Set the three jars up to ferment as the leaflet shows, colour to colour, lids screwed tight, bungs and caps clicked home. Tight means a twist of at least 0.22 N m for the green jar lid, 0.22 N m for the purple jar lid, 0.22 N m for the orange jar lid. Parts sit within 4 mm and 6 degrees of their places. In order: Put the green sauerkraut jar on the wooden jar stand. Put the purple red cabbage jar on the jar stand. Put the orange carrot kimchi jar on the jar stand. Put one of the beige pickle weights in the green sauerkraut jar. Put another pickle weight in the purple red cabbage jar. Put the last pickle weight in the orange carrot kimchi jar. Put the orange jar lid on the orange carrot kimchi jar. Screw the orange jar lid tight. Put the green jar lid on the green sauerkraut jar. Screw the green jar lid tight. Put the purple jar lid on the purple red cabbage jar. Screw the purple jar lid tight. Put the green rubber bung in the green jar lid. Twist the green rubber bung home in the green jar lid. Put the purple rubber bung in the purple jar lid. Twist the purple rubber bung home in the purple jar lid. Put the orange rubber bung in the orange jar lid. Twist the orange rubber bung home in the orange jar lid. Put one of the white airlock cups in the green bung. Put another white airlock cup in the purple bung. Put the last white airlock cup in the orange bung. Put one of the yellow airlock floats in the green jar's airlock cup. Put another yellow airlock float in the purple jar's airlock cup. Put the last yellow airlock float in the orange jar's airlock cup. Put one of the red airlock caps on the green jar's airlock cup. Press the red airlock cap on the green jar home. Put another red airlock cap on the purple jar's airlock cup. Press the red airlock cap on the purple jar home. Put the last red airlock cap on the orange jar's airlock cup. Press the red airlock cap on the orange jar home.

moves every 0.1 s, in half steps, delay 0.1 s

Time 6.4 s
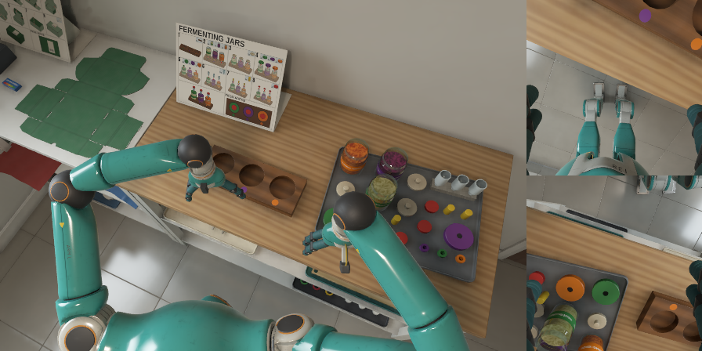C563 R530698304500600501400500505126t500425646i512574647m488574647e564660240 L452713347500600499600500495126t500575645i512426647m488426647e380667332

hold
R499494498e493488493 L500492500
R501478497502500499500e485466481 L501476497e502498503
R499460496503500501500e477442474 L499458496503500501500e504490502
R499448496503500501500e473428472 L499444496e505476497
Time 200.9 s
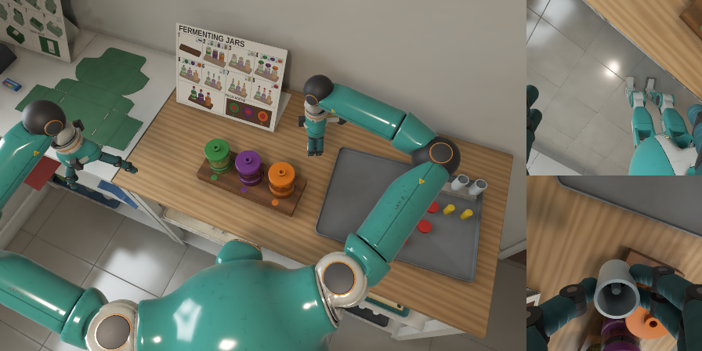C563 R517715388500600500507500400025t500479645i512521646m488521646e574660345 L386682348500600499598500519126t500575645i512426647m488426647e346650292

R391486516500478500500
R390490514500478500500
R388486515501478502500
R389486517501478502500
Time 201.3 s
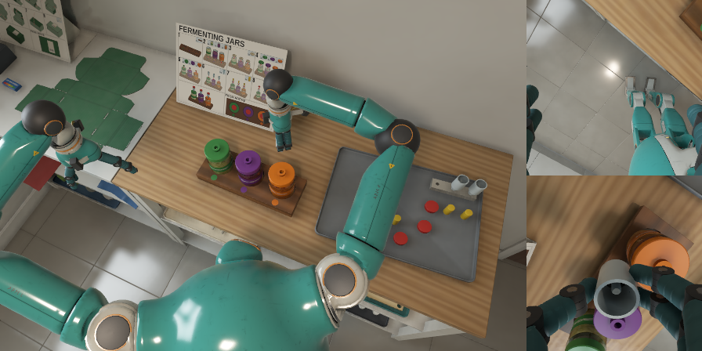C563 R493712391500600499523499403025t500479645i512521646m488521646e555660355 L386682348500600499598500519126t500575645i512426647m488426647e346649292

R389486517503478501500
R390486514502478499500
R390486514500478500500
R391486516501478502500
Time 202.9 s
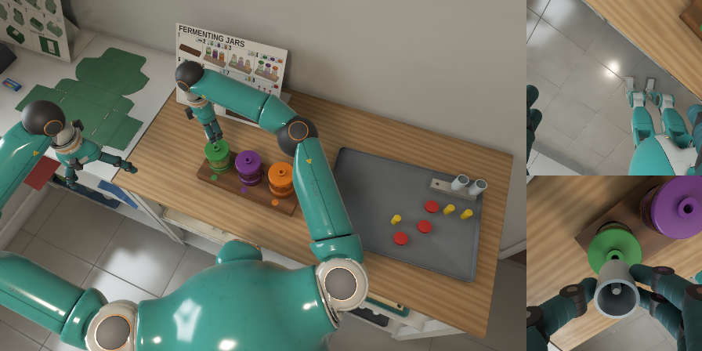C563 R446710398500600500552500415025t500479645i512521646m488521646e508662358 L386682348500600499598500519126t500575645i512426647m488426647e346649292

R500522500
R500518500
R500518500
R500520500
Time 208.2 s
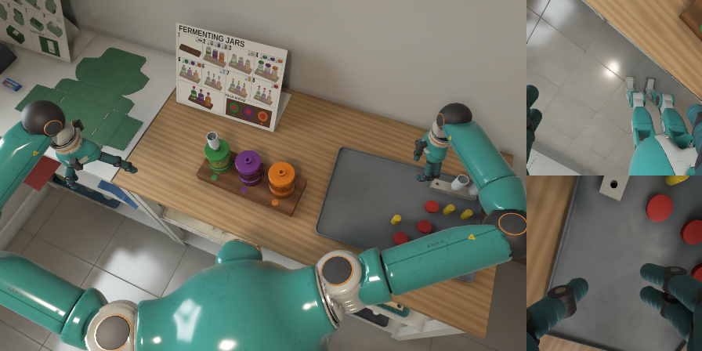C563 R608728371500600500506500400046t500468645i512531646m488531647e604659297 L386682348500600499598500519126t500575645i512426647m488426647e346649292

R609516484500510500500
R609518482499510498500
R607518483501508497500
R607516483502508499500
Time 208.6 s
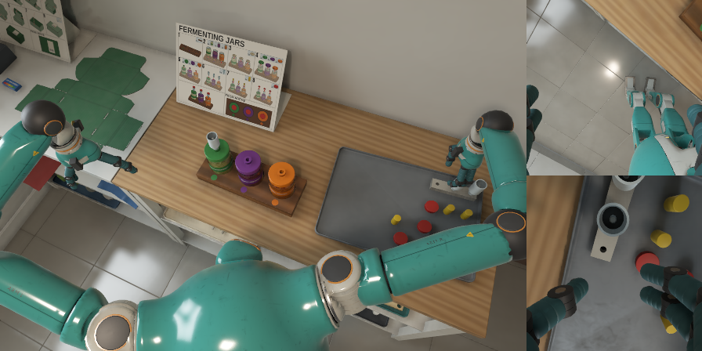C563 R631732367500600500500500400046t500468645i512531646m488531647e605660298 L386682348500600499598500519126t500575645i512426647m488426647e346649292

R599514486500508500500
R587514486499508498500
R563510491499506498500
R543506494501504497500
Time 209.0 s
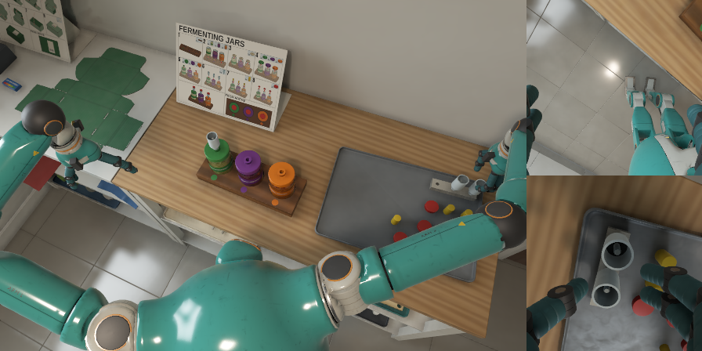C563 R650735364499600500494500400046t500468645i512531646m488531647e604665306 L386682348500600499598500519126t500575645i512426647m488426647e346649292

R521502499
hold
hold
hold
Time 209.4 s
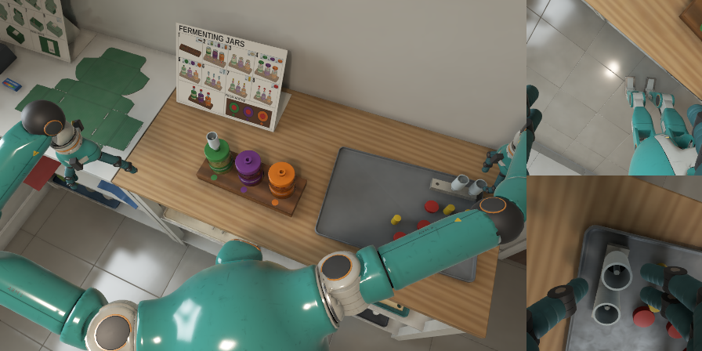C563 R652735363500600500494500400046t500468645i512531646m488531647e604666307 L386682348500600499598500519126t500575645i512426647m488426647e346649292

R496512500t500502500i500499500m500498500
R492524497t500510498i500493499m500492498
R495532498t500504500i500497500m500496500
R497536499t500512497i500490498m500490498
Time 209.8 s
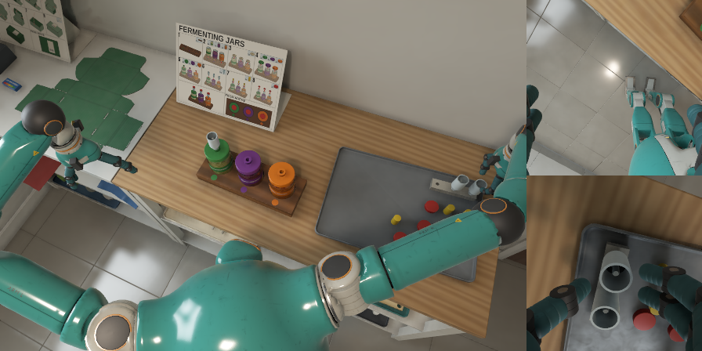C563 R651739363501600501494501400036t500474644i512527646m488526646e604666306 L386682348500600499598500519126t500575645i512426647m488426647e346649292

R498538501t500496501i500502501m500503501
R498534501
R500526500t500492502m500506501
R500518500t500496501
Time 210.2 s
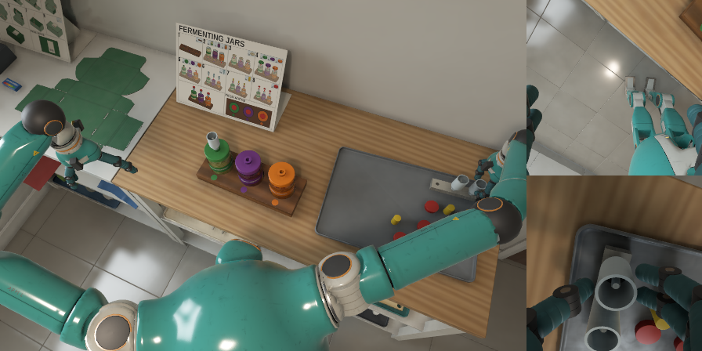C563 R651746363500600500494501400040t500471645i512528647m488528646e604669308 L386682348500600499598500519126t500575645i512426647m488426647e346649292

R501510497m500501500
hold
R500500500
Rt500504500i500496500m500496500
Rt500505500i500495500m500495500
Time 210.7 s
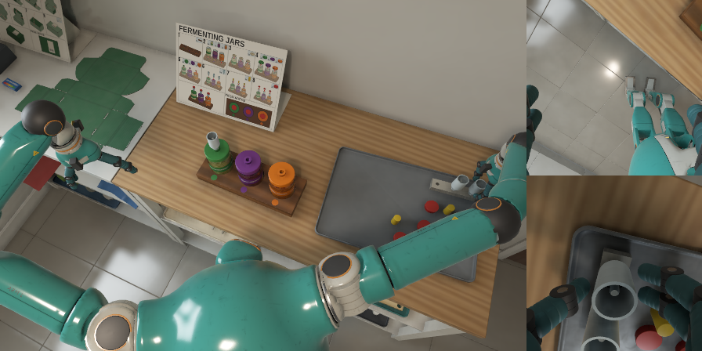C563 R651748363501600500494501400041t500470646i512528647m488529646e604669308 L386682348500600499598500519126t500575645i512426647m488426647e346649292

Rt500505500i500495500
Rt500505500i500495500m500495500
Rt500505500i500495500m500495500
Rt500504499i500497499m500497499
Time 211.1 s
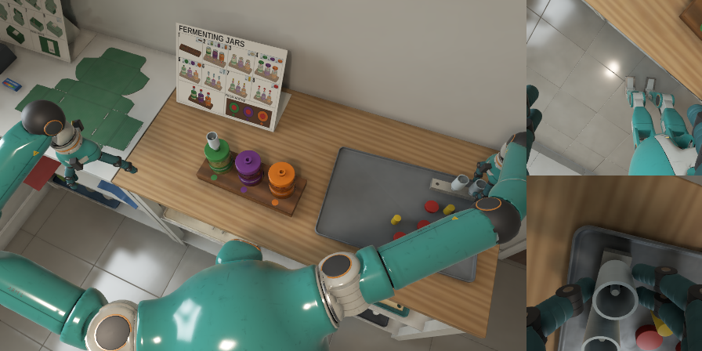C563 R651748363501600501494501400029t500476646i512522647m488523647e604669308 L386682348500600499598500519126t500575645i512426647m488426647e346649292

Rt500514495i500489497m500490497
Rt500524490i500482494m500483494
Rt500524490i500482494m500482494
Ri500482494m500482494
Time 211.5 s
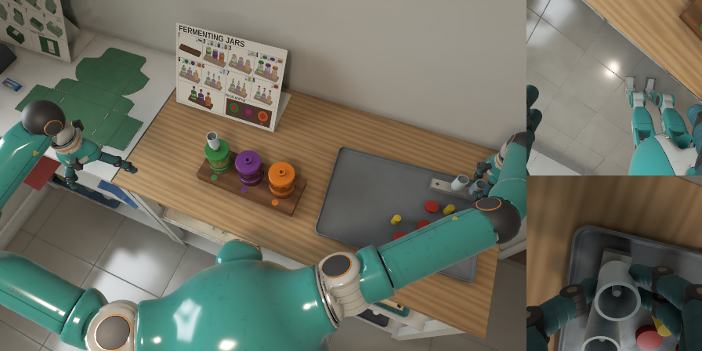C563 R651748363501600501494501400024t500479645i512520646m488521646e604669308 L386682348500600499598500519126t500575645i512426647m488426647e346649292

Rt500520491i500483494m500483494
Rt500518493i500484495m500484495
Rt500517493i500485495m500485495
R500496500t500516494i500486496m500486496
R500480500499500503500
R500456500i500487496
R498426501498496501500t500515495m500487496
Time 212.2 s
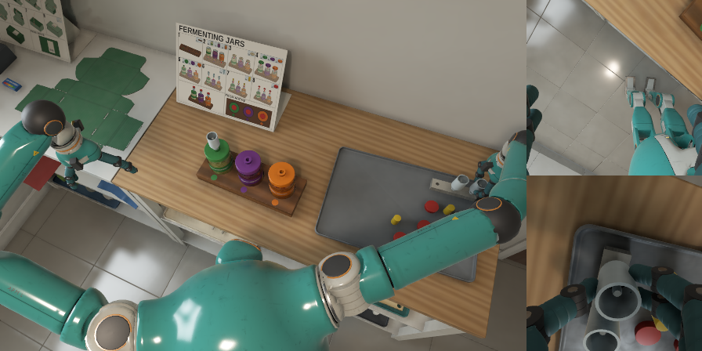C563 R651743363499600500494500400025t500479645i512521647m488521646e604668308 L386682348500600499598500519126t500575645i512426647m488426647e346649292

R493402503500492500500
R480394503500488500500t500514495i500488496m500488496
R467396504500486500500t500513495
R449406507500486500500i500489497m500489497
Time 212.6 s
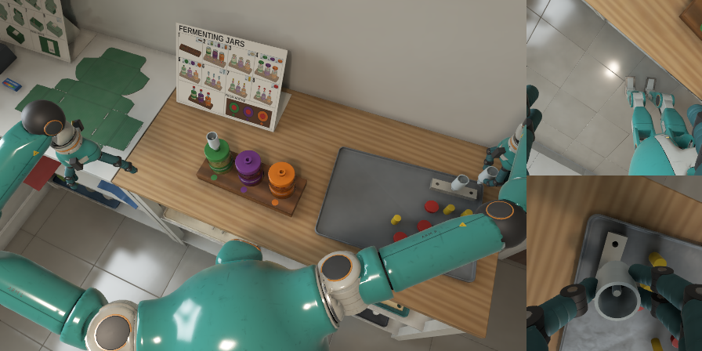C563 R647722364500600500502500400025t500479645i512521646m488521646e604662303 L386682348500600499598500519126t500575645i512426647m488426647e346649292

R430418507498488501500t500512496
R412438510498488501500i500490497m500490497
R402456512500486500500
R395472512500486500500
